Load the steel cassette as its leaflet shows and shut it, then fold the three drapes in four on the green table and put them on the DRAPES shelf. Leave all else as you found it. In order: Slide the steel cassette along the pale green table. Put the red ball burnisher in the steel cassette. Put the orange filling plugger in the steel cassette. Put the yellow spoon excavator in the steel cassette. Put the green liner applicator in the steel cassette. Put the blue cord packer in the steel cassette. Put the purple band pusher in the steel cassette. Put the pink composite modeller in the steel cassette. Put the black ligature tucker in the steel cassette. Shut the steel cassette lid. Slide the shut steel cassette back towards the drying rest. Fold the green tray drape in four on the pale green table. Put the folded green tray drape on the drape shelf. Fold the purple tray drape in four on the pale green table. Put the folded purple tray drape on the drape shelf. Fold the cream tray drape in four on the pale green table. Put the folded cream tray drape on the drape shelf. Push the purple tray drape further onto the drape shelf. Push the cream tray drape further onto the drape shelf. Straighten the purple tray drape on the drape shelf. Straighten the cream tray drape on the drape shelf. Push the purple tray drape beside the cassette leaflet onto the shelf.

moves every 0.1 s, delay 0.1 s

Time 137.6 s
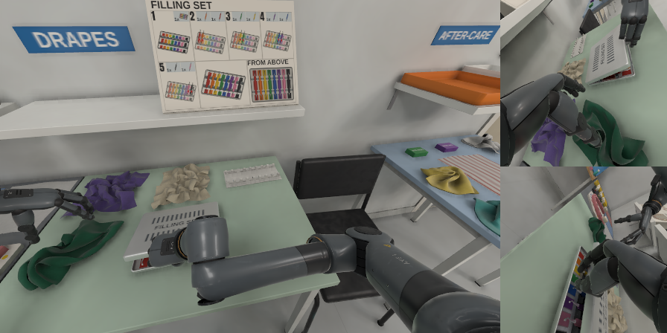C538 R449620308491592538401493492004t517531624i525561625m506544575r487541567e564598301 L377601320500600500427500432094t517509623i529398625m506398625r482398621e372573221 E492538

R501505499
R501505500t499501500
R500506500
R500506499
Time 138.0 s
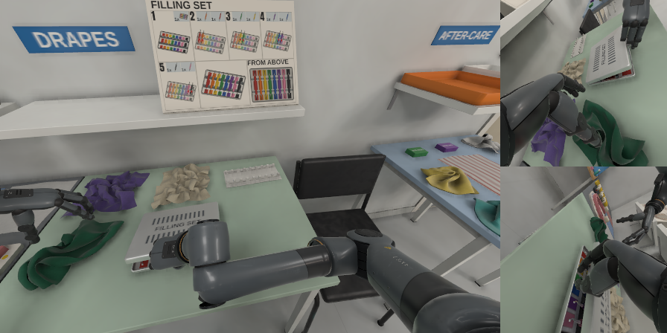C538 R449622308491592538401493492004t517532624i525561625m506544575r487541567e565599300 L377601320500600500427500432094t517509623i529398625m506398625r482398621e372573221 E492538

R500505499
R500505500
R500506500
R500506500
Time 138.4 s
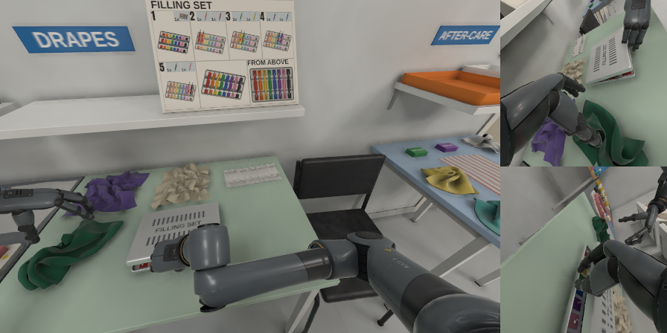C538 R449625308491592538401493492004t517532624i525561625m506544575r487541567e565600299 L377601320500600500427500432094t517509623i529398625m506398625r482398621e372573221 E492538

R500506500
R500506500
R500505500
Rt498500499
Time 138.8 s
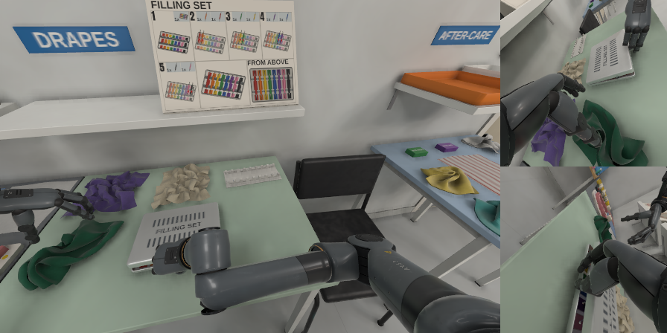C538 R450627307491592538401493492004t517532624i525561625m506544575r487541567e565601298 L377601320500600500427500432094t517509623i529398625m506398625r482398621e372573221 E492538

R500501501
hold
Rt498500500
hold
R500499499
R500499498
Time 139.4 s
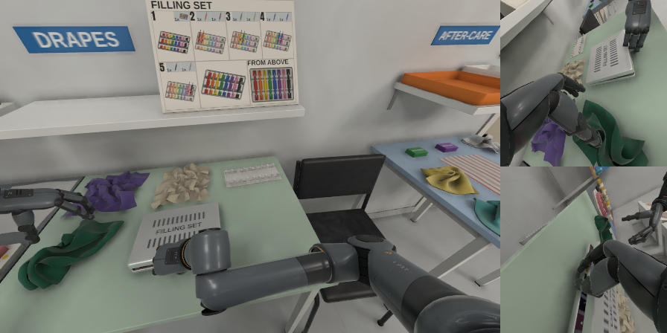C538 R450628307491592538401493492004t517532623i525561625m506544575r487541567e566602298 L377601320500600500427500432094t517509623i529398625m506398625r482398621e372573221 E492538

R500500497
R501500496
R501499496t499500501
R501499497
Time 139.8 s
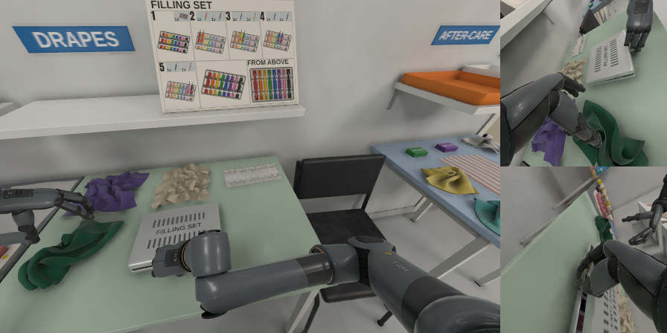C538 R450628306491592538401493492004t516532623i525561625m506544575r487541567e566602297 L377601320500600500427500432094t517509623i529398625m506398625r482398621e372573221 E492538

R501499497
R501499497
hold
Rt500500499
